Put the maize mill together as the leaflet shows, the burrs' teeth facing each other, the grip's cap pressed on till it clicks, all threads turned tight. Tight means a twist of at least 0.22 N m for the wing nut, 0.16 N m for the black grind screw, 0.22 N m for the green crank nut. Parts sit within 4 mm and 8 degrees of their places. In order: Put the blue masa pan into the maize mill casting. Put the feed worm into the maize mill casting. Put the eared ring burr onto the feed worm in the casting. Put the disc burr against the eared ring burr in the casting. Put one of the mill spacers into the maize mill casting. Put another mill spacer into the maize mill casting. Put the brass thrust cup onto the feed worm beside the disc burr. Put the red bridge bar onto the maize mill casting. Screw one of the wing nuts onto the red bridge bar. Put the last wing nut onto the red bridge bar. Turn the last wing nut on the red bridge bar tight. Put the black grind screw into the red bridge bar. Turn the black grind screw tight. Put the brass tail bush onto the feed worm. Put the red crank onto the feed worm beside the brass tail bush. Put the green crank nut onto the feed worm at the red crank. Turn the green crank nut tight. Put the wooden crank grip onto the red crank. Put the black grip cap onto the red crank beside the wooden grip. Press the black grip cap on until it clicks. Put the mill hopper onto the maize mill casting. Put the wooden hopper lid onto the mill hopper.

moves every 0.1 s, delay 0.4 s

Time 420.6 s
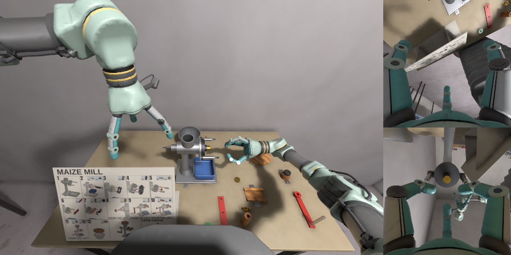C540 R542624360400506501497459409047t500468633i527516633m473515633e606599293 L465566323500600500600500499142t500582647i571459647m429459647e398512299

R509505486519495485500
R506505485518494485500
R502507483518493485500e514488492
R498507481518492485500e514487492
R495509480517491485500
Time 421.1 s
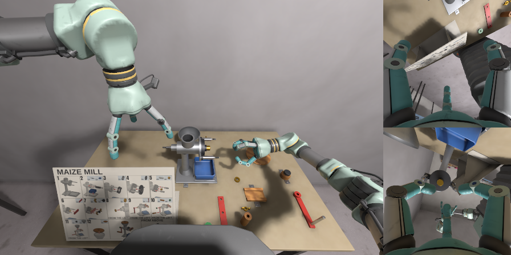C540 R550626357404527501495487401048t500468633i527516633m472516633e615593289 L465566323500600500600500499142t500582647i571459647m429459647e398512300

R493509479517491485500
R492510479516490485500
R491509479516489485500
R492510479516488485500
R492510479516488485500
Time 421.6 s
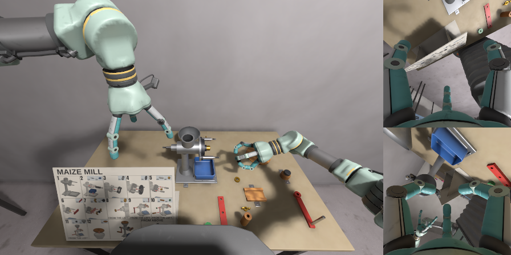C540 R550631350412547501506513401048t500468633i527516633m472516633e622587283 L465566323500600500600500499142t500582647i571459647m429459647e398512300

R492510478515487485500
R491510479514487485500
R491510479513486485500
R491511479512486485500
R492510479512485485500
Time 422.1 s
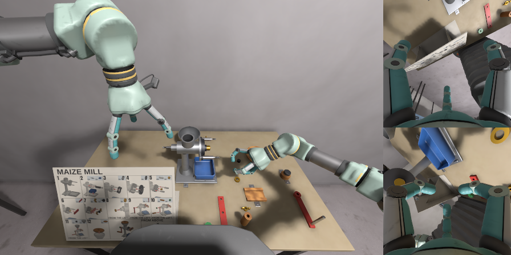C540 R548636341424566501527532409048t500468633i527516633m472516633e626584280 L465566323500600500600500499142t500582647i571459647m429459647e398512300

R491510479512484485500
R491510479511484485500
R491510479510483485500
R491510479509483485500
R491511479508483485500
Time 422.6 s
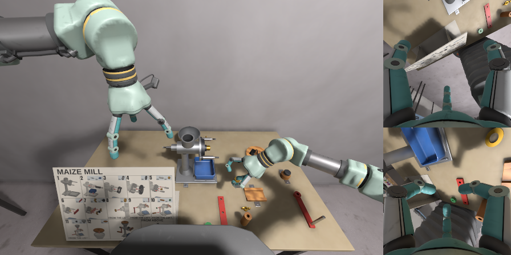C540 R545642333441580500553539425048t500468633i527516633m472516633e627580281 L465566323500600500600500499142t500582647i571459647m429459647e398512300

R491511479508482485500
R491511479507482485500
R492511479506482485500
R492511479505482485500
R491511479505481485500
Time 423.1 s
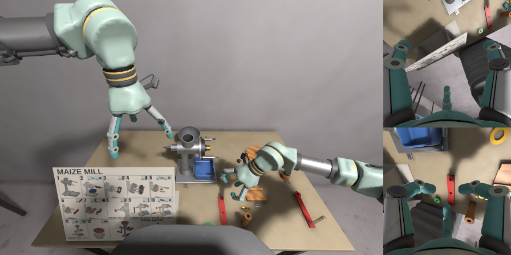C540 R542647324459591500577534446048t500468633i527516633m472516633e624579286 L465566323500600500600500499142t500582647i571459647m429459647e398512300

R491511479504481485500
R491511479503480485500
R492511479502481485500
R493509482501484488500
R495507485500488490500
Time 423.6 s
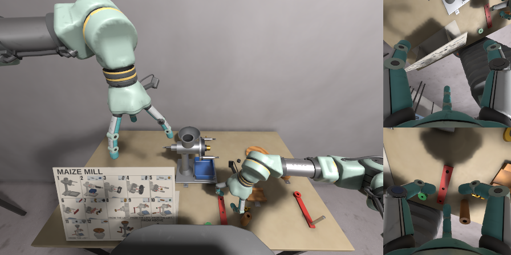C540 R539652316480598500594519472048t500468633i527516633m472516633e617578294 L465566323500600500600500499142t500582647i571459647m429459647e398512300

R497503491500492494500
R498501495500496497500
hold
hold
hold
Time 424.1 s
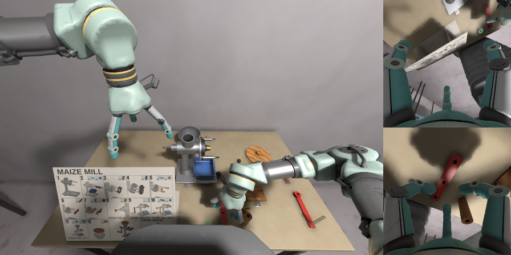C540 R537657308499600500600501496048t500468633i527516633m472516633e605578304 L465566323500600500600500499142t500582647i571459647m429459647e399512300

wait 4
R500510499
R500522499
R500531499
R500531500
R500525500
